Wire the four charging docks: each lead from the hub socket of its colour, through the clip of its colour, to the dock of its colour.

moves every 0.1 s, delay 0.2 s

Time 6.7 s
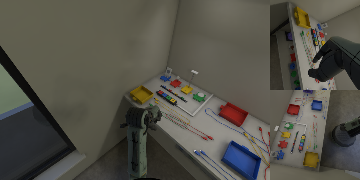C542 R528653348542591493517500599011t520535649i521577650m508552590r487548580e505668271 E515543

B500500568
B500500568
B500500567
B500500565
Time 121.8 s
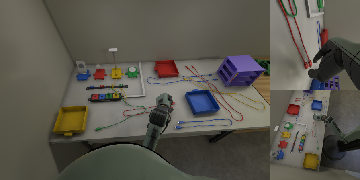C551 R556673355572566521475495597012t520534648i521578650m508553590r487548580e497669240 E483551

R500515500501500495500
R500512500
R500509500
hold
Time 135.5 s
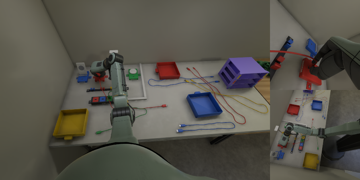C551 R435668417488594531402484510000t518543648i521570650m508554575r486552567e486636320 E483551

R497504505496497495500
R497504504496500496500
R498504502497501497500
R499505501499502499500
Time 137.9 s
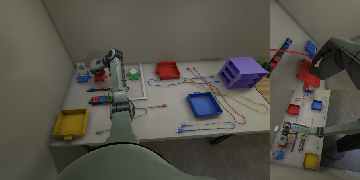C551 R434666417482594530402480503002t520541648i522570650m508554576r486552568e488635320 E483551

hold
R500501500
R500500500t501506499r500499500
hold
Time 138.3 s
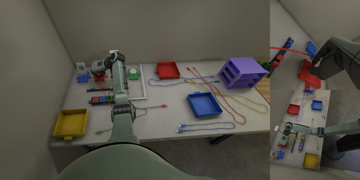C551 R434668417481593531402479502001t519542648i522570650m508554576r486552568e488635320 E483551

hold
hold
hold
R500501500
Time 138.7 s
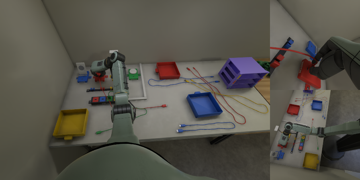C551 R434668417481593531402479502001t519542648i522570650m508554576r486551568e488635320 E483551

R501502500
R501501499
R501501499
R502501499
R502501499
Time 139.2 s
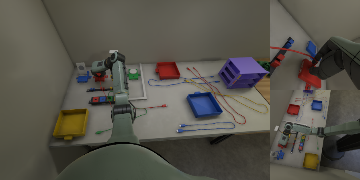C551 R434668417481593531402479502001t519542648i522570650m508554576r486551568e488636320 E483551

R501501499
hold
hold
R499501501499502498500
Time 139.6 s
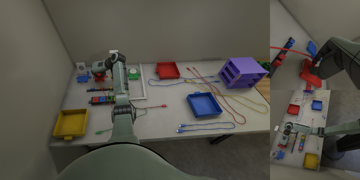C551 R435668416481593531402479502001t519542649i522570650m508554576r486551568e488636319 E483551

R498501503497502496500
R497501505496498495500t502507498
R497502505496494496500t502509497i501493498
R498502504496496496500t502507498i501494499
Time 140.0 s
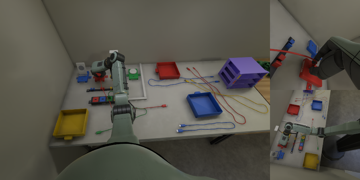C551 R435668417484594529402483503001t519542649i522570650m508554576r486551568e487633322 E483551

R498502504496500495500t502508498i501493498r500501499
R498503503t502509497i501491497
R498504501499502499500t502511497i501489497
Rt502513496i501488496m500500499
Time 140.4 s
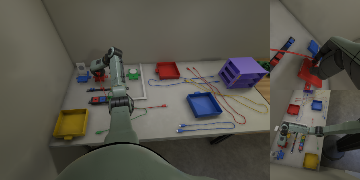C551 R434668419489597523401489500001t519542648i522570650m508554576r486552568e485626327 E483551

Rt503514496i502487496
hold
hold
R500503501500499500500t504520493i503482493
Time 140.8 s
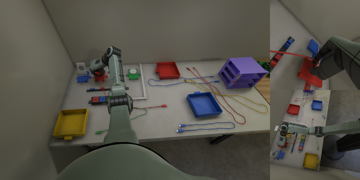C551 R433668419490597523401489502000t518542648i522570650m508554575r486552567e484627327 E483551

Rt504521492i503480492
R499504501500502500500t504522492
R499504500500505500500i504479492
R499504498500506500500
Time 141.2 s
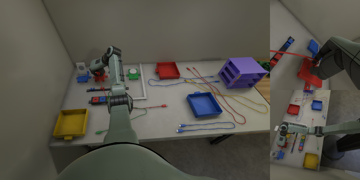C551 R434668419490597523401489501000t518543648i521570650m508554575r486552567e484627327 E483551

R500504498500506500500
R501505499500504500500
hold
R501505500500498500500
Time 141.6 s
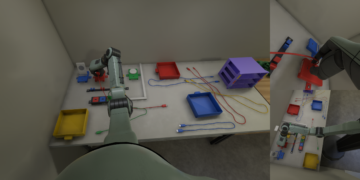C551 R434668419492597524401489510000t518543648i523570650m508554575r486552567e484630324 E483551

R501506501499494500500
R501506502499493499500
R500506502500494499500
R499506500500498500500
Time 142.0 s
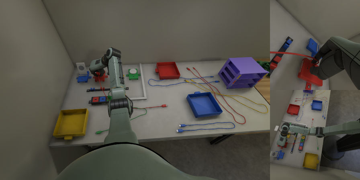C551 R434668419490597523401489505000t518543648i523570650m508554575r486552567e484627326 E483551

R499506499499502500500
R500507498499505500500t506521493
R500507498500505500500
R501507498500499499500
